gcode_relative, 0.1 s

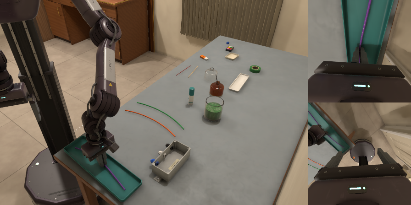R 443 22 250, 0 0 -100, 0 -100 0, 110. L 489 247 16, 0 0 -100, 49 -87 0, 3. Camera 1108 278 751, -76 22 -61, 29 96 -2

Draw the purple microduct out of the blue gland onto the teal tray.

T2 G91 G1 X0.0 Y0.0 Z0.0 A0.0 B0.0 C0.0 S23.5
